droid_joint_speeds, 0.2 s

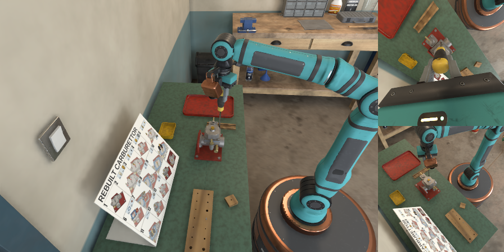R joints -4 -7 89 0 97 -71, 574 34 287, 0 0 -100, -96 27 0, 31. Camera 338 846 871, 33 -67 -66, -91 -41 -4

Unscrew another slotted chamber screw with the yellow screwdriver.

[0.01, -0.01, 0.01, 0.02, 0.00, -2.04, 0.80]
